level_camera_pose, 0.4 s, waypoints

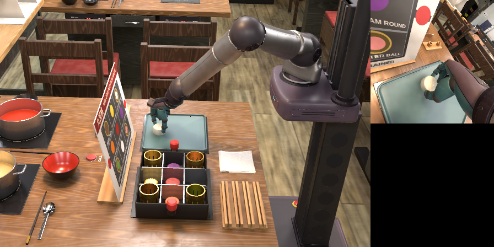R -69 1021 1587, 0 100 0, -57 0 82, 26, tips 15 18 125, 15 74 125, 6 43 73, -9 41 65, -22 39 58. Base. Camera 1060, 2 54 84, 100 -3 0
R483755647500600500443500582026t500500500i500500500m500500500r500500500l500500500 B500500500

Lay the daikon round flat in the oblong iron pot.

R485738642500600500444500583011t500503500i500496499m500500497r499500497l501500498
